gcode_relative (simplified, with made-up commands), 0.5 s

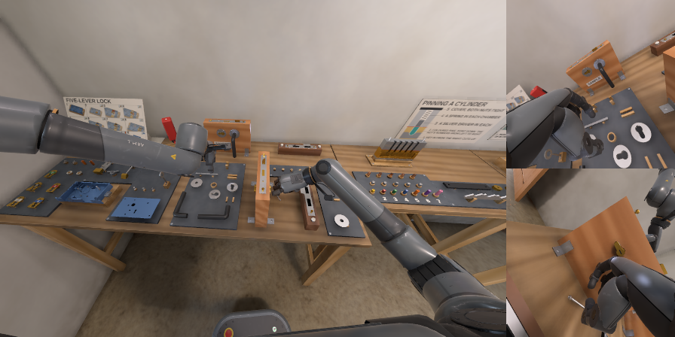R 550 -153 37, 34 23 -91, -14 97 20, 7, tips 17 30 108, 25 63 109, 6 43 75, -13 40 67. L 608 120 164, 0 0 -100, -99 -12 0, 25, tips 17 -18 123, 26 -75 125, 6 -44 74, -13 -40 67. Base. Camera 131 -6 612, 70 -5 -71, -7 -100 0

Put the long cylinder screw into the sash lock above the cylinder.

T1 G91 G1 X2.5 Y1.5 Z-21.6 A0.0 B0.0 C-0.5 S6.7
T2 G91 G1 X0.0 Y0.0 Z0.0 A0.0 B0.0 C0.0 S25.6
